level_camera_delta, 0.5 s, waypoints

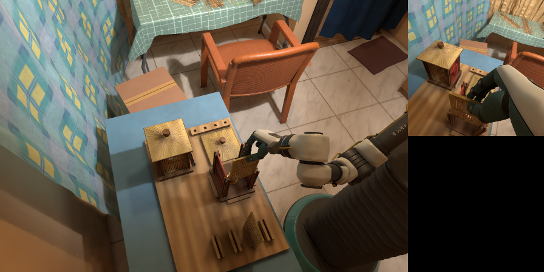R 144 753 393, -42 89 -16, -32 2 95, 1, tips 16 36 124, 24 53 126, 6 53 125, -10 42 57, -21 41 53. Base. Camera 1100, 1 85 53, 100 -1 0

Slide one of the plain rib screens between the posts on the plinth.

R501596500500500501499t501508498i499495498m500496498r500500499l500500500 B500500500
